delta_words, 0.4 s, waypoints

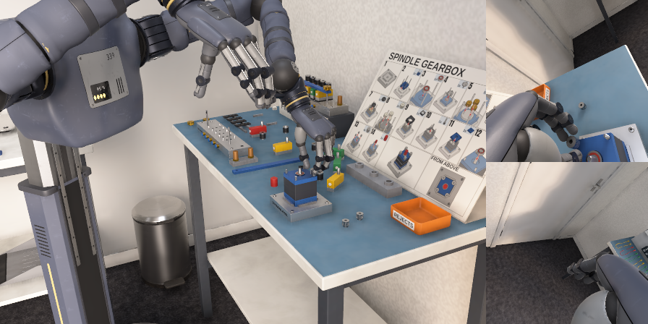R -25 191 730, 0 100 0, 87 0 -49, 96, tips 15 -12 123, 21 106 124, 4 106 125, -13 107 122, -28 104 102. L 136 462 1077, 0 100 1, -66 -1 75, 17, tips 15 -30 124, 24 -63 125, 6 -62 125, -10 -41 64, -22 -39 59. Base. Camera 575, -2 38 92, 100 5 0

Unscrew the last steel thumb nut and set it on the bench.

R near 1 L right 2 up 1 cw 24t500500500i500500500m500500500r500500502l500500500 B500500500
